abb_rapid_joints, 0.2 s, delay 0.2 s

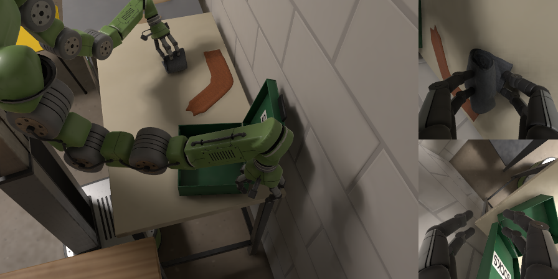R joints 29 22 63 34 76 -165 -89, 536 -450 236, 0 0 -100, -71 71 0, 52, tips 18 -34 146, 18 34 147, -18 34 146, -18 -34 146. L joints 39 18 19 61 164 136 29, 516 368 39, 20 -54 -82, -28 77 -57, 51, tips 18 34 147, 18 -33 147, -18 -33 147, -18 32 147. Torso joints 726. Base. Camera 263 -800 1119, 19 52 -83, 93 -36 -1
T_ROB_R: MoveAbsJ [29.1,22.1,62.5,33.6,75.5,-165.2,-88.8], vmax, fine, tool0;
T_ROB_R: g_MoveTo 52.2;
T_ROB_R: Set_thumb [18.4,-34.0,146.4];
T_ROB_R: Set_index [18.4,34.2,146.6];
T_ROB_R: Set_middle [-18.4,33.7,146.1];
T_ROB_R: Set_ring [-18.4,-34.2,146.5];
T_ROB_L: MoveAbsJ [38.5,18.4,18.7,60.5,164.0,135.6,28.5], vmax, fine, tool0;
T_ROB_L: g_MoveTo 50.5;
T_ROB_L: Set_thumb [18.3,34.0,146.7];
T_ROB_L: Set_index [18.4,-32.5,146.7];
T_ROB_L: Set_middle [-18.4,-32.8,146.9];
T_ROB_L: Set_ring [-18.4,32.3,147.0];
Set_torso [726.1];
Set_base [0.0,0.0,0.0];

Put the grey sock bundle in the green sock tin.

T_ROB_R: g_MoveTo 52.1;
T_ROB_R: Set_thumb [18.4,-34.2,146.4];
T_ROB_R: Set_index [18.4,34.1,146.6];
T_ROB_R: Set_middle [-18.4,34.0,146.2];
T_ROB_R: Set_ring [-18.4,-34.0,146.5];
T_ROB_L: MoveAbsJ [39.2,17.8,20.9,61.3,160.2,138.8,26.4], vmax, fine, tool0;
T_ROB_L: g_MoveTo 52.9;
T_ROB_L: Set_thumb [18.3,34.9,146.9];
T_ROB_L: Set_index [18.4,-34.5,146.7];
T_ROB_L: Set_middle [-18.4,-35.5,146.9];
T_ROB_L: Set_ring [-18.4,35.6,146.1];
Set_base [0.1,-0.1,0.0];
